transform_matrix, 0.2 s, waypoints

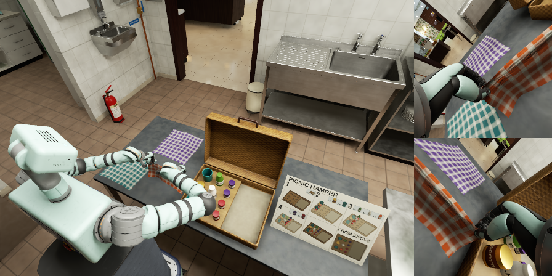R 475 -104 907, 0 0 -100, 100 0 0, 0, tips 11 31 104, 17 40 105, 5 41 104. L 477 117 908, 0 0 -100, -100 0 0, 0, tips 14 -37 102, 16 -48 105, 3 -44 104. Base. Camera -100 -620 1944, 62 36 -70, 46 -89 -5
right matrix: -0.005 1.000 -0.003 0.475 1.000 0.005 -0.003 -0.104 -0.003 -0.003 -1.000 0.907; gripper: 0.000; thumb: 0.011 0.031 0.104; index: 0.017 0.040 0.105; middle: 0.005 0.041 0.104
left matrix: -0.001 -1.000 -0.001 0.477 -1.000 0.001 0.002 0.117 -0.002 0.001 -1.000 0.908; gripper: 0.000; thumb: 0.014 -0.037 0.102; index: 0.016 -0.048 0.105; middle: 0.003 -0.044 0.104
base: 0.000 0.000 0.000

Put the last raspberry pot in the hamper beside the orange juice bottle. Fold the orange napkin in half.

right matrix: -0.005 1.000 -0.002 0.485 1.000 0.005 -0.004 -0.103 -0.004 -0.003 -1.000 0.919; thumb: 0.015 0.053 0.095; index: 0.016 0.028 0.099; middle: 0.004 0.035 0.101
left matrix: 0.000 -1.000 -0.001 0.486 -1.000 0.000 0.002 0.117 -0.002 0.001 -1.000 0.920; thumb: 0.015 -0.050 0.097; index: 0.016 -0.035 0.100; middle: 0.004 -0.040 0.102
